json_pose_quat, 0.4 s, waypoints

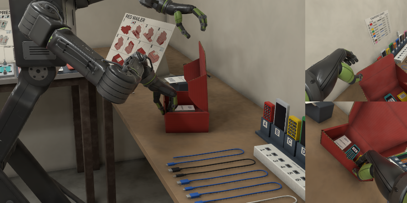R 426 -50 853, 0 1 -100, 98 22 1, 0, tips 16 43 122, 18 56 125, 5 53 124, -12 50 121, -28 53 109. L 541 70 1123, 41 -35 -84, -86 14 -49, 44, tips 15 -18 124, 21 -76 125, 4 -77 125, -12 -77 122, -28 -79 109. Base. Camera 356 -1595 1471, 2 94 -35, 100 -2 -1
{"right": {"position": [0.426, -0.050, 0.853], "rotation": [0.000, -0.626, -0.780, -0.004], "gripper": 0.000, "thumb": [0.016, 0.043, 0.122], "index": [0.018, 0.056, 0.125], "middle": [0.005, 0.053, 0.124], "ring": [-0.012, 0.050, 0.121], "little": [-0.028, 0.053, 0.109]}, "left": {"position": [0.541, 0.070, 1.123], "rotation": [0.056, -0.593, 0.753, -0.279], "gripper": 0.044, "thumb": [0.015, -0.018, 0.124], "index": [0.021, -0.076, 0.125], "middle": [0.004, -0.077, 0.125], "ring": [-0.012, -0.077, 0.122], "little": [-0.028, -0.079, 0.109]}, "base": [0.000, 0.000, 0.000]}

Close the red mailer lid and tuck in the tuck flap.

{"right": {"position": [0.422, -0.050, 0.845], "rotation": [0.004, -0.627, -0.779, 0.003], "thumb": [0.021, 0.077, 0.100], "index": [0.020, 0.035, 0.115], "middle": [0.005, 0.043, 0.119], "ring": [-0.011, 0.046, 0.120]}, "left": {"position": [0.552, 0.048, 1.116], "rotation": [0.169, -0.561, 0.775, -0.237], "middle": [0.004, -0.076, 0.125], "little": [-0.028, -0.080, 0.109]}}
